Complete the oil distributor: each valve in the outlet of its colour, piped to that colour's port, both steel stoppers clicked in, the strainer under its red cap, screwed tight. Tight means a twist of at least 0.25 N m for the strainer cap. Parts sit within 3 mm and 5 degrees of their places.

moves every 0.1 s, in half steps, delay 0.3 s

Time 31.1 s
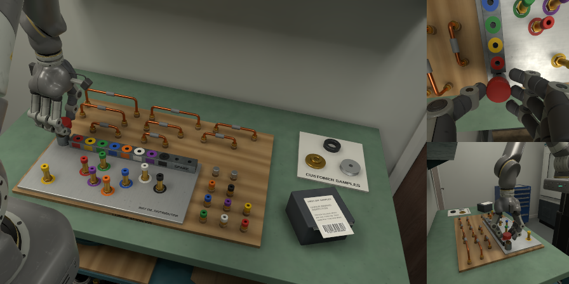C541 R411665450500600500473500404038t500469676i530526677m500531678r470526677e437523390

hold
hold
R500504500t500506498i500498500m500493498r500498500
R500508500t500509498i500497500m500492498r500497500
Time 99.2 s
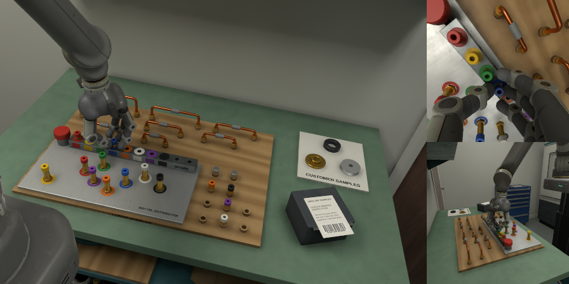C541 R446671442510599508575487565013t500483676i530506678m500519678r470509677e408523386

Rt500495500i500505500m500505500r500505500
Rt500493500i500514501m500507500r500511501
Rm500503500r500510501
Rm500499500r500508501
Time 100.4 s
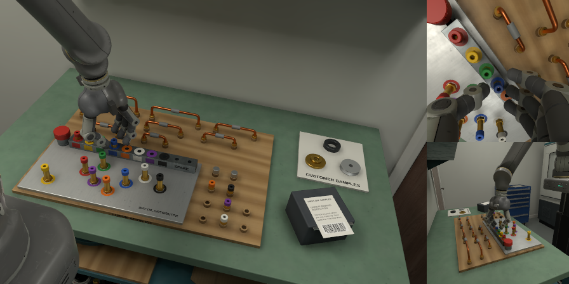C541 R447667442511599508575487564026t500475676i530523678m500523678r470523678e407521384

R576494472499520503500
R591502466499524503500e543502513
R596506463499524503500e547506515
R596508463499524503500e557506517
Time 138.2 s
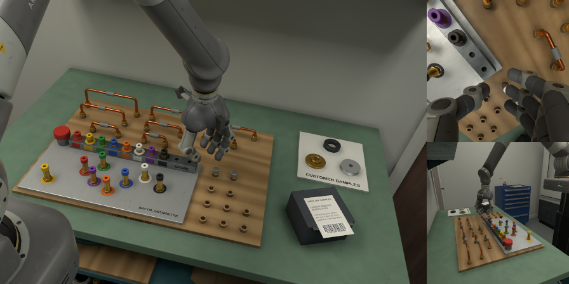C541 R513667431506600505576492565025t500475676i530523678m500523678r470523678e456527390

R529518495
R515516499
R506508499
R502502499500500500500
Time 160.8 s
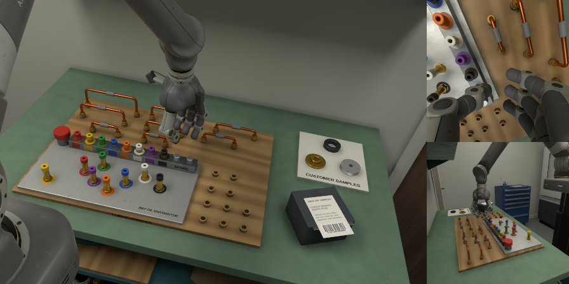C541 R487664448503600505549495587021t500477676i530521678m500521678r470521678e440525392

R464516522501478502500
R480516513501488502500
R490512508500494500500
R496508502
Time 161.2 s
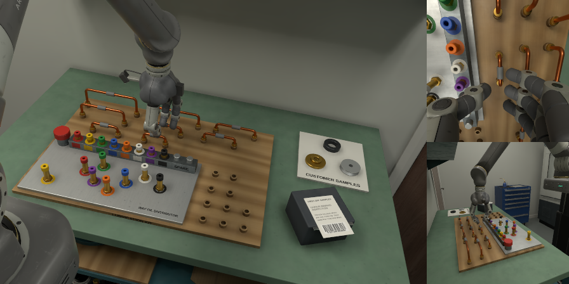C541 R475667456502600505523495597021t500477676i530521678m500521678r470521678e438527394

hold
hold
hold
R500506500
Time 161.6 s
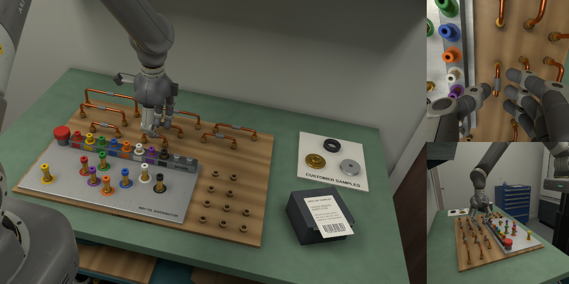C541 R472669457501600505519495598021t500477676i530521678m500521678r470521678e437529394

R500514500500502500500
R502522499
R502524499
R499520498
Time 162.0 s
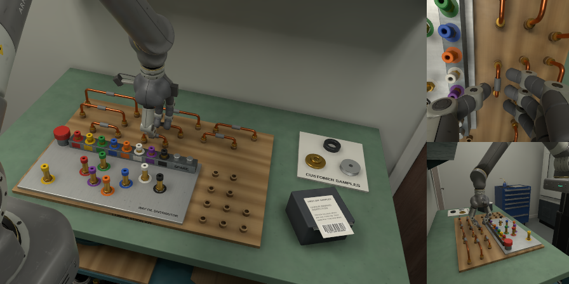C541 R472670457501600505519495598021t500477676i530521678m500521678r470521678e437529395

R500514500t500504500i500497500m500496500r500496500
R500506500i500496500m500495500
Rt500504500m500495500r500495500
R500500500t500504500i500496500m500495500r500495500
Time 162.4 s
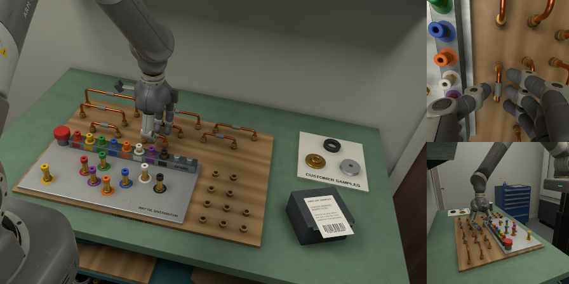C541 R472675457501600505520495598021t500477676i530521678m500521678r470521678e438533397

Rt500504500i500496500m500495500r500495500
Rt500504500i500496500m500494500r500495500
Rt500499500i500496500m500500499r500495500
Ri500496500m500500499r500495500
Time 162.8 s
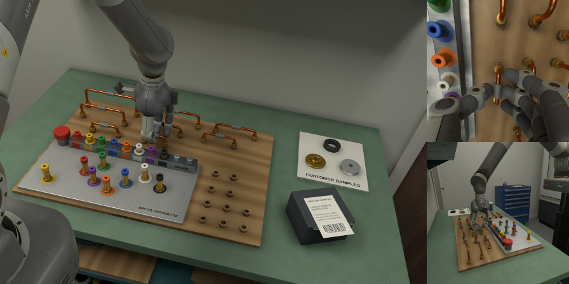C541 R472675457501600505520495598011t500481676i530517678m500516678r470515678e438533397

Ri500496500r500500499
Ri500496501r500501500
Ri500496500
Rt500504498i500499499m500498499r500497499
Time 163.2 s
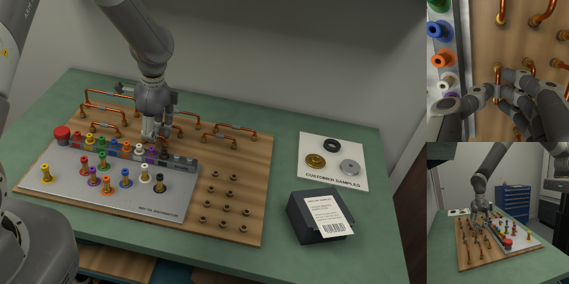C541 R472675457501600505520495598011t500481676i530513678m500515678r470512678e438533397

Rt500507498i500498498m500496499r500495499
Rt500510496i500496497m500495498r500493497
R500498500r500494498
R500490500
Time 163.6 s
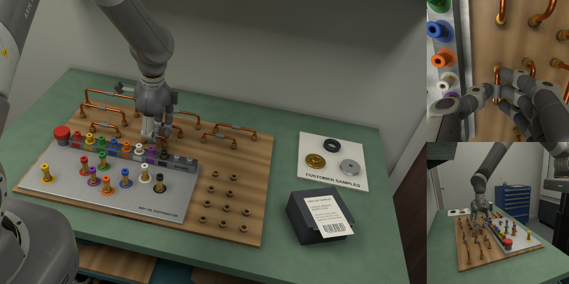C541 R472675457501600505520495598011t500480676i530511679m500515678r470512678e438533397

R500480500
R499470498t500508497
R495462496500504500500
R483460489500518500500
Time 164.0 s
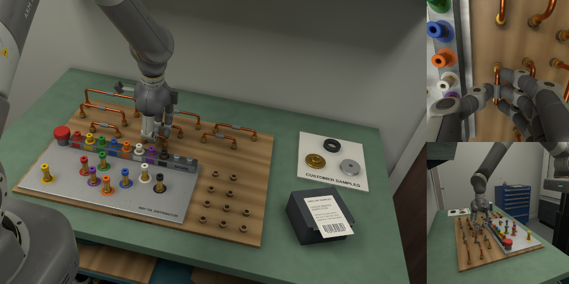C541 R472675457501600505520495598009t500482675i530511677m500514678r470511678e438532396

R467460482500532500500e452468478
R451458470500546500500e435466474
R441456464500558500500e424464466
R437462459500564500500
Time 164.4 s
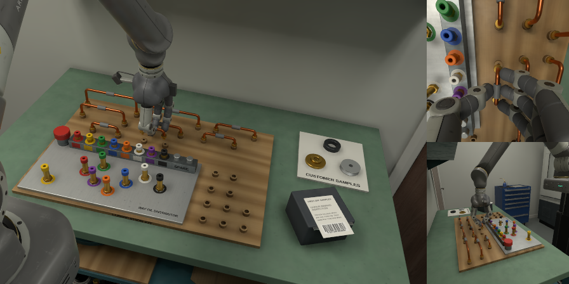C541 R471667456501600505526495596009t500482675i530511677m500514678r470511678e435527393

R436472458498566501500
R434486459498566501500
R437496459497562499500
R444502464497556499500
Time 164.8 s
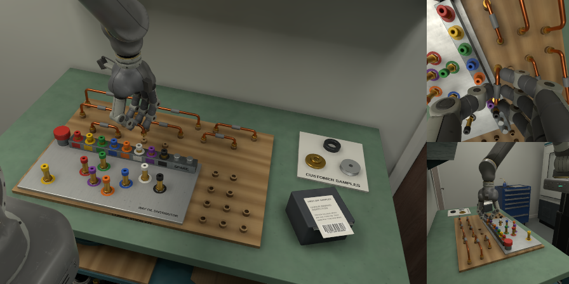C541 R459658448503600505563494578009t500482675i530511677m500514678r470511678e420519386

R454506470500546500500
R471512480500530500500
R485512490498516501500
R494510497498508501500
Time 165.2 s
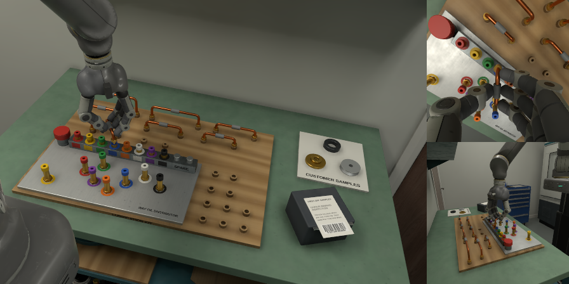C541 R444656439505600502593495535009t500482675i530511677m500514678r470511678e402516378

hold
hold
hold
R502506499499498503500
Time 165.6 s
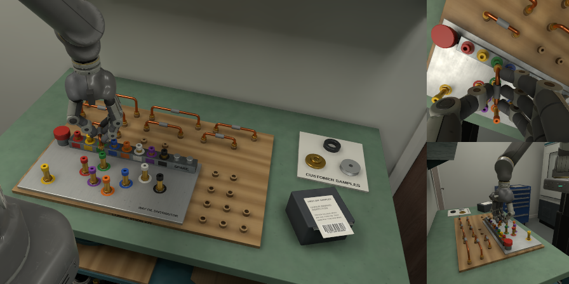C541 R440658437505600501597495524009t500482675i530511677m500514678r470511678e400518378

R503514501497500504500
R503514501497500504500
R503510501
R500508500
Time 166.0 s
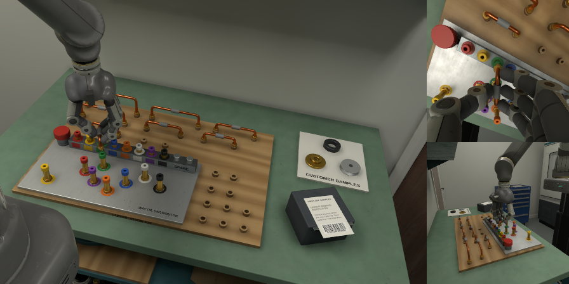C541 R440659436504600501597496525009t500482675i530511677m500514678r470511678e401519380

R500506500
R500504500
hold
hold
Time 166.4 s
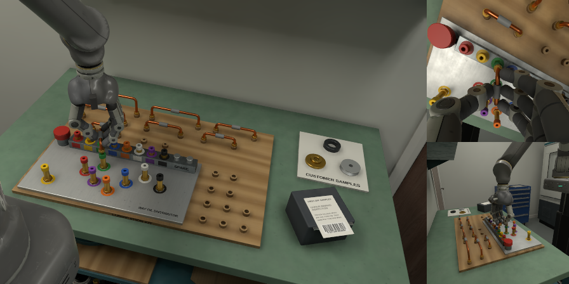C541 R441662437503600500597498525009t500482675i530511677m500514678r470511678e402520381

hold
R500504500
R502506499
R502506499
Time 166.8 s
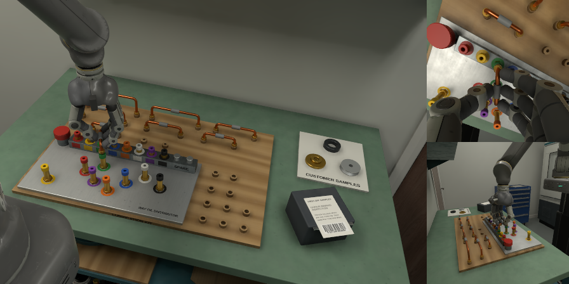C541 R441662437503600500597497525009t500482675i530511677m500514678r470511678e402520381

R500506500t500506499i500497499m500497499r500496499
Rt500502500i500499500m500499500r500499500
Rt500499500i500501500m500501500r500501500
Rt500498500i500502500m500502500r500502500
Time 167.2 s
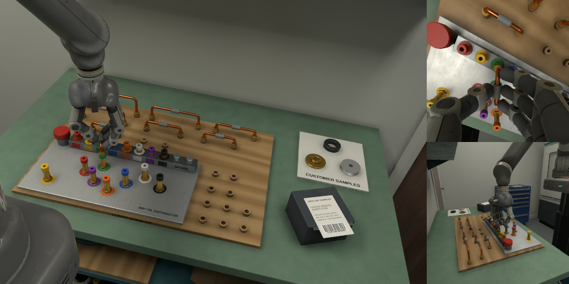C541 R441664436503600500597498525009t500482675i530511677m500514678r470511678e402521382

Rt500496500i500503500m500503500r500503500
Rt500496500i500504500m500504500r500504500
Ri500504500
Rt500499500i500506500m500503500r500507500
Ri500505500m500502500
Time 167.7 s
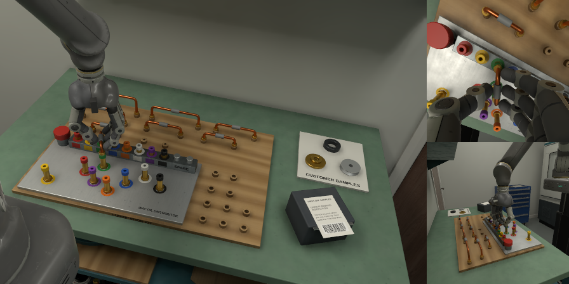C541 R441664437503600500597497525015t500478676i530514678m500517678r470514678e402521382

Rm500502500
R500498500
R500492500i500501500
R500482500
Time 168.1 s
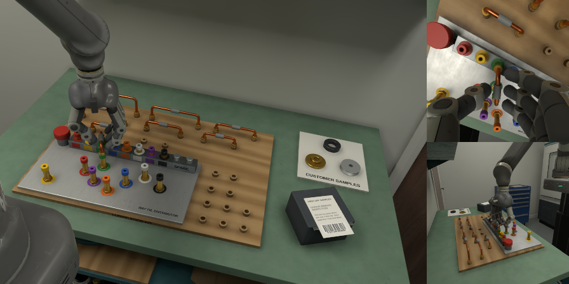C541 R441664437503600500597497525020t500477676i530520678m500520678r470520678e402521382

R500472500
R504464503502498499500
R516466512501488497500
R529476523500476496500
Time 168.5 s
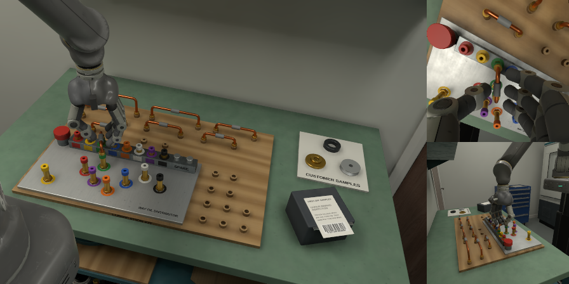C541 R441661437503600500597497525020t500477676i530521678m500521678r470521678e402520381

R543492541502462495500
R555504550503450494500
R563516557507444492500e544520535
R569524560509440491500e555524538
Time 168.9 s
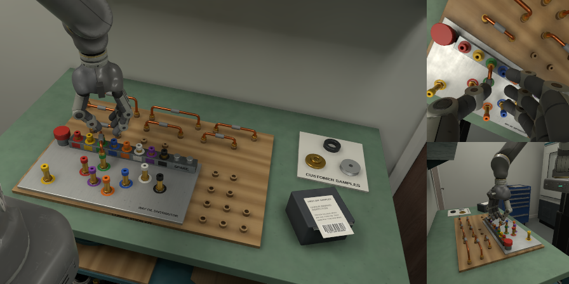C541 R445655441505600502593495537020t500477676i530521678m500521678r470521678e404517379

R570528562509438491500
R570528562510438492500
R568524558511442496500
R560522552510448497500
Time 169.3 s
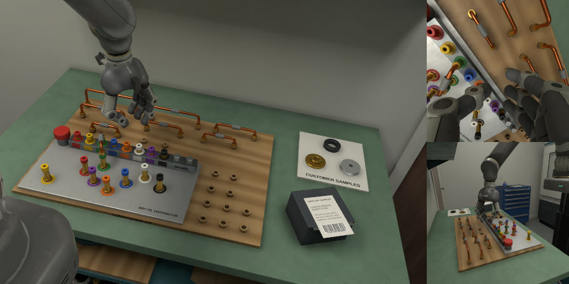C541 R461660455509599510562486577020t500477676i530521678m500521678r470521678e418522388

R548522542510458497500
R535524531509470500500
R521520518505482502500
R508516507503492501500
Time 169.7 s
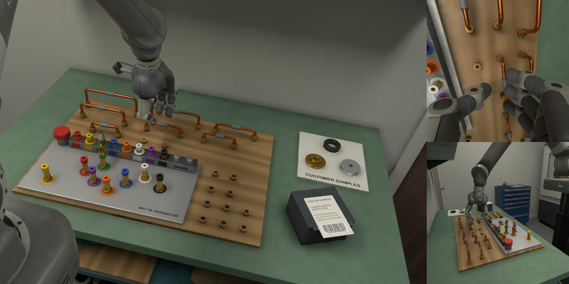C541 R474664466507598518530481593020t500477676i530521678m500521678r470521678e433526392

R501508502
R498502501502500499500
R500500500
hold
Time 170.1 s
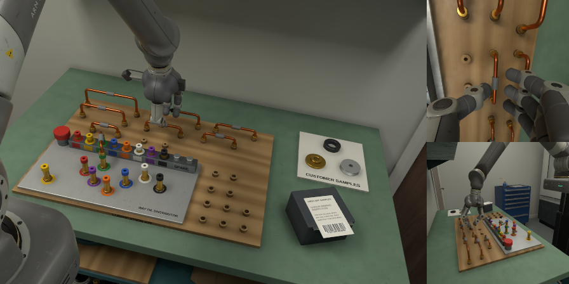C541 R478669470504598522519478596020t500477676i530521678m500521678r470521678e443529394

hold
R500506500
R499516498
R500522500
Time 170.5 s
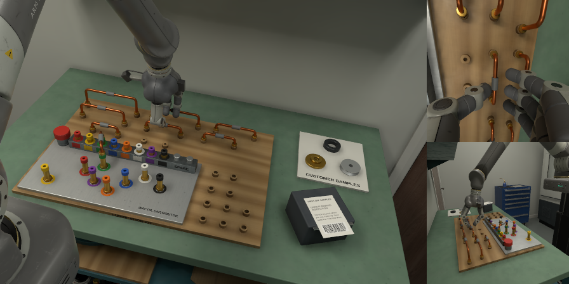C541 R478669470504597522519477596020t500477676i530521678m500521678r470521678e443529394

R500524500
R500522500
R500516500t500504500i500496500m500496500r500495500
R500508500t500505500m500495500r500494500
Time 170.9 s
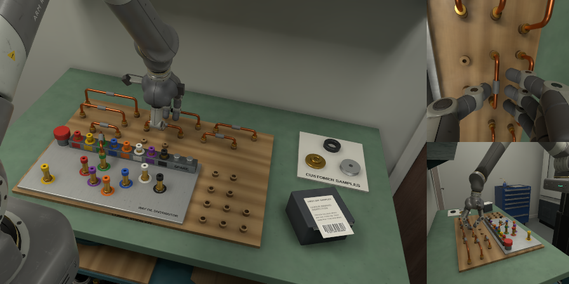C541 R477673470504597522519478596020t500477676i530521678m500521678r470521678e444532396

Ri500496500
R499500498t500505500i500496500m500495500r500494499
Rt500505500i500496500m500495500r500494499
Rt500502500i500496500m500499500
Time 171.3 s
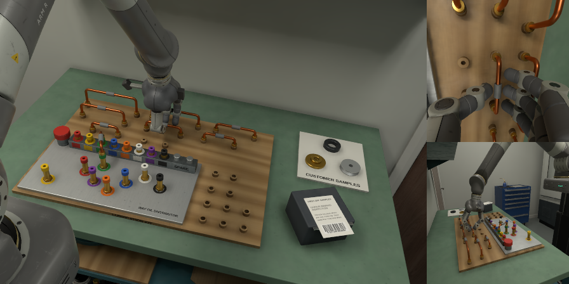C541 R477675470504597522519477596013t500481676i530517678m500517678r470516678e444534397

Rt500499500i500495500m500501500r500501500
Ri500495500r500501500
Rt500504499i500500499m500497499r500498499
Rt500508498i500499499m500495499r500496499
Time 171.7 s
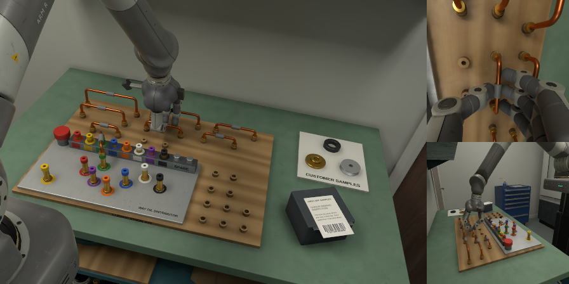C541 R477675470504597522519477596010t500482676i530514678m500516679r470513678e444533397

Rt500512496i500497498m500493498r500494498
Ri500495498
R500498500r500494498
R500492500
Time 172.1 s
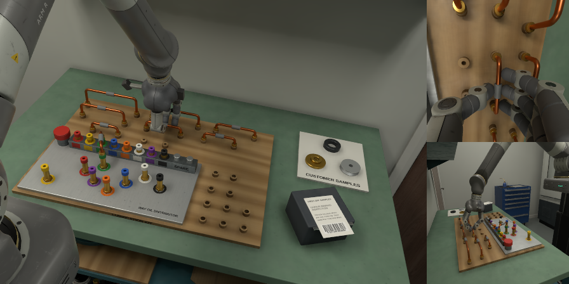C541 R477675470504597522519477596009t500484676i530514678m500515679r470513678e444533397

R500482500500502500500
R499472498
R495464496500502500500
R484464488500510500500
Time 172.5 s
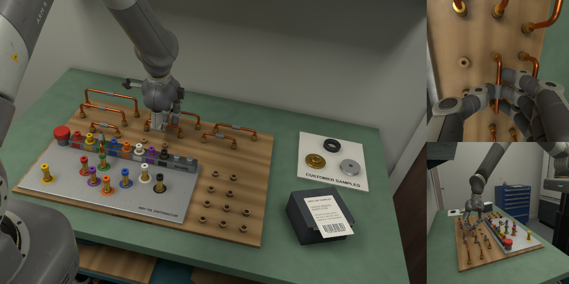C541 R477674470505597522519477595008t500484676i530513678m500515678r470513678e444532396

R468468479500518500500
R446470468500526500500
R434468459498534501500
R428468451497538499500
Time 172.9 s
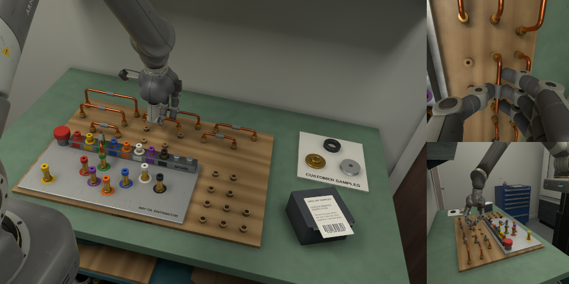C541 R474666467506597522526477594008t500484676i530513678m500515678r470512678e438526393

R422468449499542498500
R419466448499542498500
R421466447497542499500e391484450
R425468450498540501500e396490447
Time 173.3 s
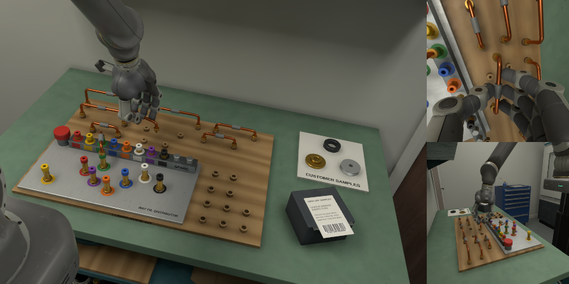C541 R460660458511597520548477585008t500484676i530513678m500515678r470512678e424520387

R427470453500538500500e405494447
R437476459499534498500e421498452
R447488465497528499500
R454506470497526499500
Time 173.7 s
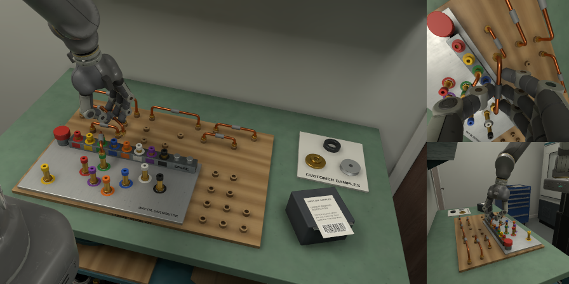C541 R443653447516597516572478565008t500484676i530513678m500515678r470512678e402515376

R458522473499524498500
R463530474499520498500
R471530480498514501500
R484526488498508501500
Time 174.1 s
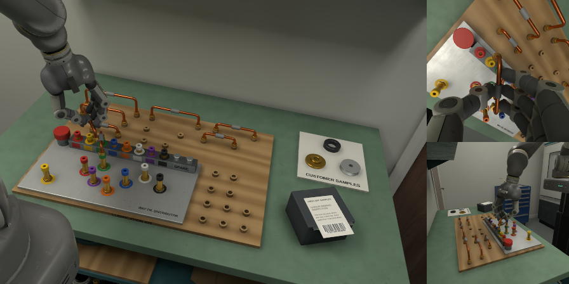C541 R430652438520597511586477546008t500484676i530513678m500515678r470512678e385517367

R495520496
hold
hold
hold
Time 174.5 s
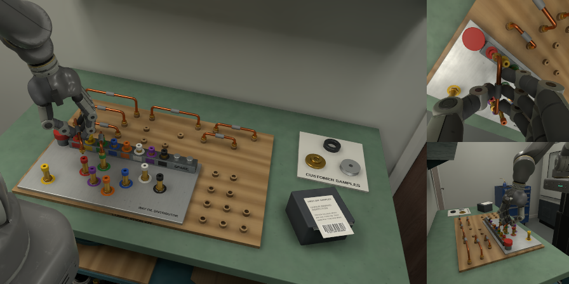C541 R426658435521597509589477540008t500484676i530513678m500515678r470512678e380521367

R500500500
R500502500
R500506500503500496500
R500512500503500494500
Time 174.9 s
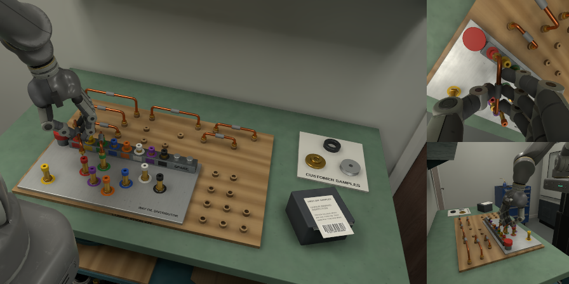C541 R426658435521597509589478540008t500484676i530513678m500515678r470512678e380521367

R499512498
R500510500
R502508499
R502508499
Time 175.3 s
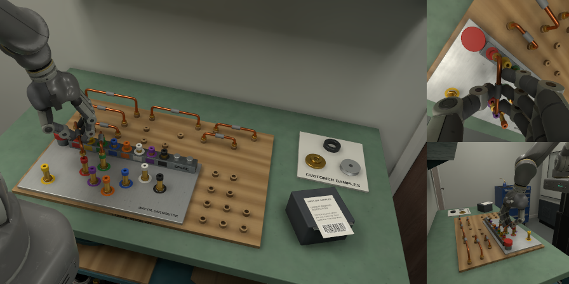C541 R426660435523597510588475540008t500484676i530513678m500515678r470512678e378522367

hold
hold
hold
R500502500
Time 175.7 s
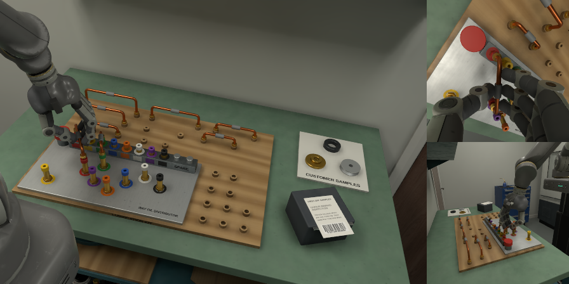C541 R426662435523597510588475540008t500484676i530513678m500515678r470512678e378524368

R500506500m500493497
R500506500
R500504500t500507497i500497499m500495498r500496499
Rt500502499i500499499m500498499r500499499
Rt500499500i500501500m500501500r500501500
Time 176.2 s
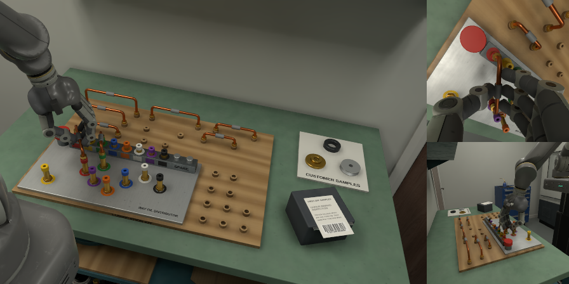C541 R426663435523597510588474540008t500484676i530513678m500515678r470512678e378524369

Rt500498500i500502500m500502500r500502500
Rt500497500i500504500m500504500r500504500
Rt500496500i500505500m500505500r500505500
Rt500495500i500505500r500506500
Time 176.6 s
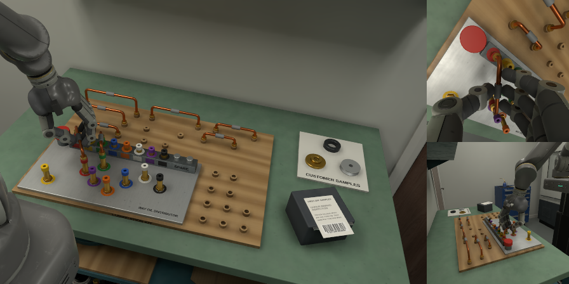C541 R426664435523597510588474540011t500482676i530515678m500517679r470514678e378524369

Ri500504500r500505500
hold
hold
hold
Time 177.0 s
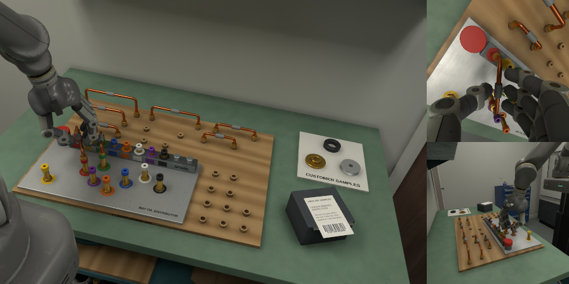C541 R426663435523597510588474540020t500478676i530520678m500521679r470519678e378524369

R500492500
R500482500
R502470499
R505462502500498500500
R517462514498492501500
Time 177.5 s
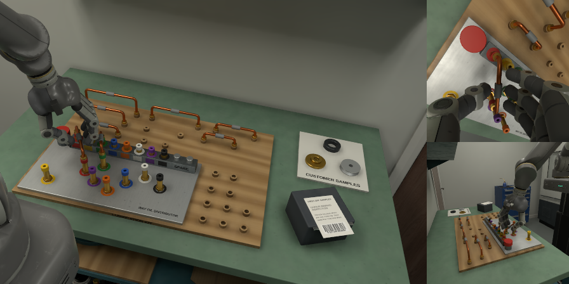C541 R426663435523597510588474540021t500477676i530521678m500521679r470521678e378524369

R532470526497486504500
R552484540497478504500
R566496550496470505500
R573504558497466506500
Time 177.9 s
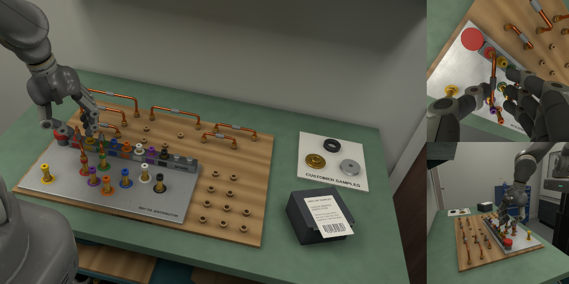C541 R428655437522597511587475544021t500477676i530521678m500521679r470521678e383518367

R577510563497466506500
R582512562495464507500e592518559
R580514563495464507500
R580514563497464506500
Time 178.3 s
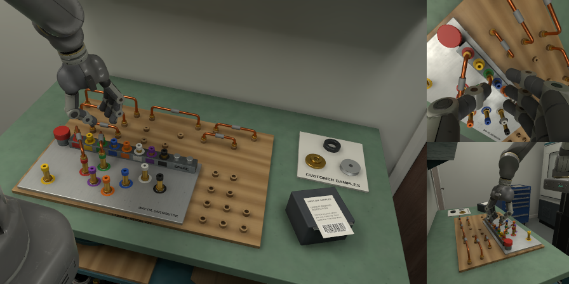C541 R443654449516598512575480563021t500477676i530521678m500521679r470521678e401518379

R580516563496462505500
R580516563494464506500
R578516564494464506500
R574514560496466505500
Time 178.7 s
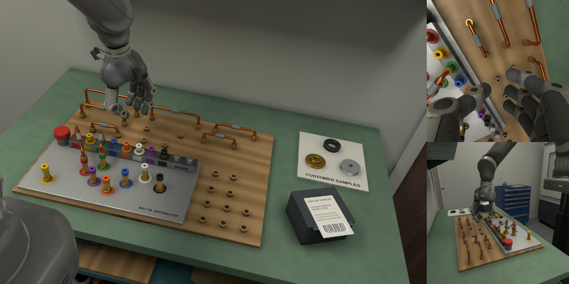C541 R459657461509599511558486580021t500477676i530521678m500521679r470521678e416523389

R567514552496470502500
R553514542496476502500
R538518532498482501500
R524518519500490500500
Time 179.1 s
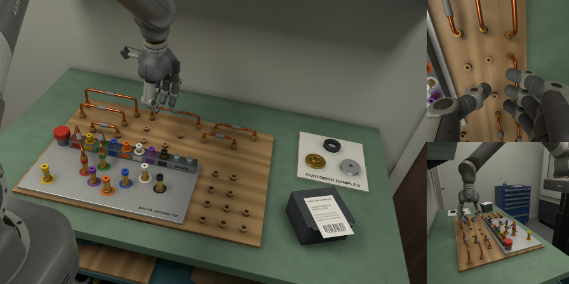C541 R476661475503600507534492594022t500477676i530521678m500521679r470521678e435535398

R512514509500496500500
R502508504
hold
R500500500
